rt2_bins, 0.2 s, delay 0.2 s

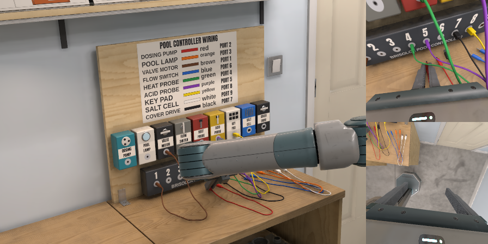R 425 -378 560, 0 0 -100, 0 -100 0, 128. L 752 247 25, 70 -12 -71, -17 -99 0, 10. Base. Camera -643 1184 783, 82 -49 -29, -53 -85 -5

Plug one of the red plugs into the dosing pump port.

0 128 128 128 128 128 128 0 112 145 137 128 128 128 255 128 128 128
